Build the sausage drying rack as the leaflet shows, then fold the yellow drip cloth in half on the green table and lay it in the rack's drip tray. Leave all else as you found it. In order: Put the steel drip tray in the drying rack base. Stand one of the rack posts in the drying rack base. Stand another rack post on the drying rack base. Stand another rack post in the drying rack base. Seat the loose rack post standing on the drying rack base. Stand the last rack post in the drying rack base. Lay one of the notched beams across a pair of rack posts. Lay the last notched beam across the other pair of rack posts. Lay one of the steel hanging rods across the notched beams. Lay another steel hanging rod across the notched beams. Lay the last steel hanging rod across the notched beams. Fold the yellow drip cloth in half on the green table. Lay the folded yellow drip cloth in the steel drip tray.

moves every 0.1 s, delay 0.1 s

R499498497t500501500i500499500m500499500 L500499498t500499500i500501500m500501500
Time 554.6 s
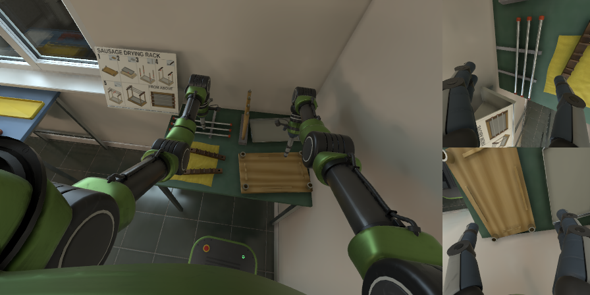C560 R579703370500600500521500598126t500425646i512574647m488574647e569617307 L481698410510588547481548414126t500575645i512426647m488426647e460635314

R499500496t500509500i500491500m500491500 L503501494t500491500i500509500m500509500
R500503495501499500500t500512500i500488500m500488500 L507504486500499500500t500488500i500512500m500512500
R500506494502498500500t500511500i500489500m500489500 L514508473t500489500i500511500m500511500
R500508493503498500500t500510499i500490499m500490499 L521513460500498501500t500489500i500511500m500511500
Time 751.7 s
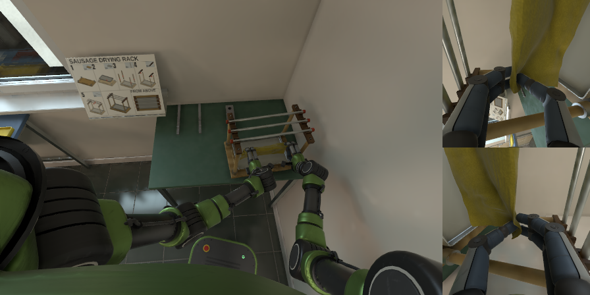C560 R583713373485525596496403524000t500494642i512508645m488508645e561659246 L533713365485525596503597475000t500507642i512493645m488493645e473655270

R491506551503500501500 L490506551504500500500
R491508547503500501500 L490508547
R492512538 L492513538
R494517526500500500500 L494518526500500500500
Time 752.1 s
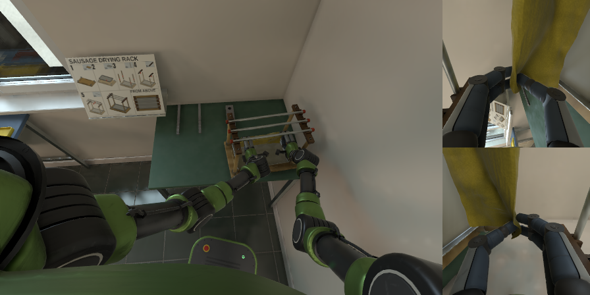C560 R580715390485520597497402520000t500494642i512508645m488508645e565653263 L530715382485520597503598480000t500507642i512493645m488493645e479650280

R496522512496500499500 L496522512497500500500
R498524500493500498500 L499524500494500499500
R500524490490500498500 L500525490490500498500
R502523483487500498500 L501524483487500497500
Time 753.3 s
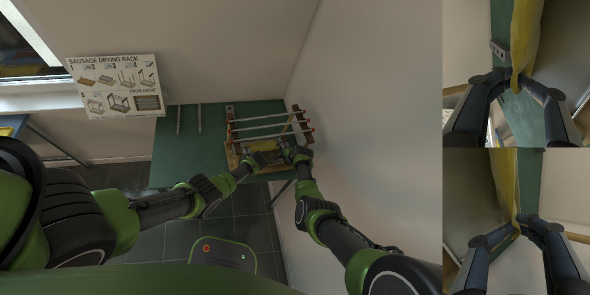C560 R582737382487556582491417556000t500494642i512508645m488508645e567649273 L532737374487556582508583445000t500507642i512493644m488493645e484645287

R503512477484500497500 L502512478484500497500
R502510481487500498500 L502510481487500497500
R501506488491500499500 L501507487491500498500
hold
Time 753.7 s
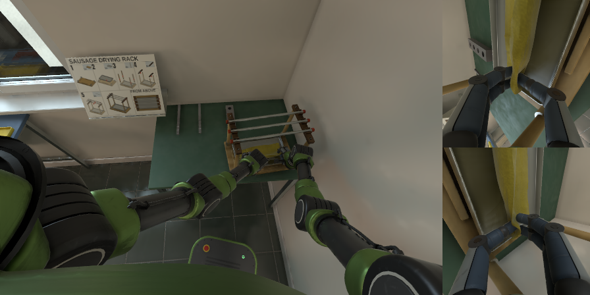C560 R583742374489570570489429570000t500494642i512508645m488508645e567648273 L533742366489570570510571430000t500507642i512493644m488493645e483645288

hold
hold
hold
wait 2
R498498499 L498498499
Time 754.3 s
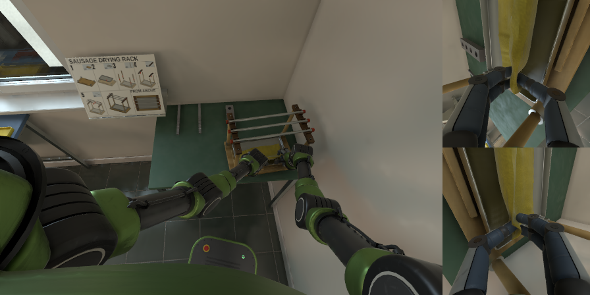C560 R583743372489573567489432572000t500494642i512508645m488508645e567648274 L533743364489573567511568427000t500507642i512493644m488493645e484645288

hold
hold
R498498498 L498498499
hold
hold
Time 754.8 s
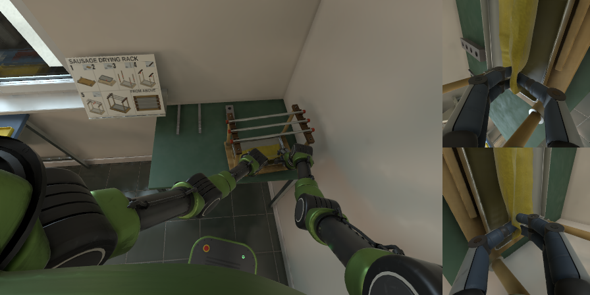C560 R583742372489573567489432572000t500494642i512508645m488508645e567648274 L533743364489573567511568427000t500507642i512493644m488493645e483645288

hold
R499498501 L499499502
R499498504 L498498506
R498498506 L497498509
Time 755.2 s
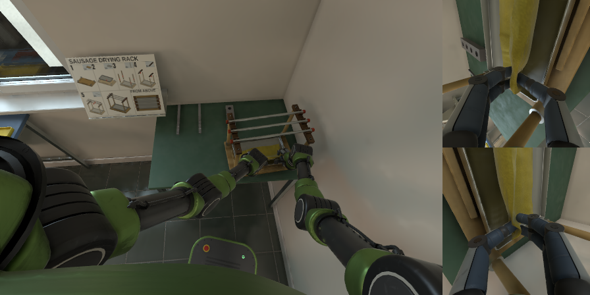C560 R583742372489573567489432572000t500494642i512508645m488508645e567648274 L533742365489573567511568427000t500507642i512493644m488493645e483645288

R498498506 L497498509
R498498504
hold
hold
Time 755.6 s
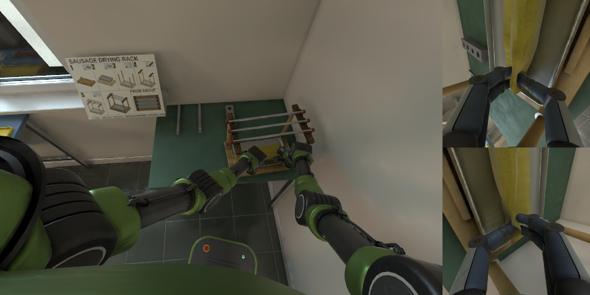C560 R582742374489573567489432572000t500494642i512508645m488508645e567647276 L532742367489574567511568427000t500507642i512493644m488493645e484644290

L498499499
hold
hold
R499499497 L500499497
R500499496 L500499494
